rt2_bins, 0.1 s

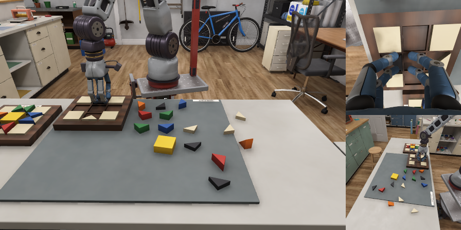R 579 -302 65, 0 0 -100, 96 -28 0, 20, tips 19 -17 146, 18 18 146, -18 18 146, -18 -18 147. Camera 1404 -242 443, -83 22 -50, 26 97 0

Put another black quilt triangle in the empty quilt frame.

0 143 141 129 128 128 131 216 128 128 128 128 128 128 128 128 128 128 128 128
